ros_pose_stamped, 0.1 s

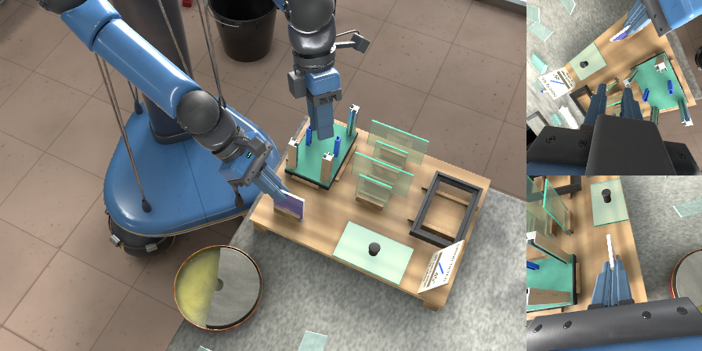R 549 130 117, 52 49 -70, 70 -72 1, 3. L 517 220 246, 38 0 -93, -93 -1 -38, 24. Base. Camera 1075 -43 1091, -50 14 -85, 31 95 -3
right_pose: {position: {x: 0.5492, y: 0.1296, z: 0.1166}, orientation: {x: -0.854, y: -0.348, z: -0.360, w: 0.143}}
right_gripper: {position: 0.0029}
left_pose: {position: {x: 0.5173, y: 0.2201, z: 0.2459}, orientation: {x: -0.696, y: 0.692, z: -0.135, w: 0.136}}
left_gripper: {position: 0.0239}
base: {forward: 0.0000, left: 0.0000, turn_left: 0.000}

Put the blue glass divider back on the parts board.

right_pose: {position: {x: 0.5484, y: 0.1294, z: 0.1143}, orientation: {x: -0.854, y: -0.348, z: -0.359, w: 0.143}}
right_gripper: {position: 0.0220}
left_pose: {position: {x: 0.5173, y: 0.2202, z: 0.2457}, orientation: {x: -0.696, y: 0.692, z: -0.135, w: 0.136}}
left_gripper: {position: 0.0199}
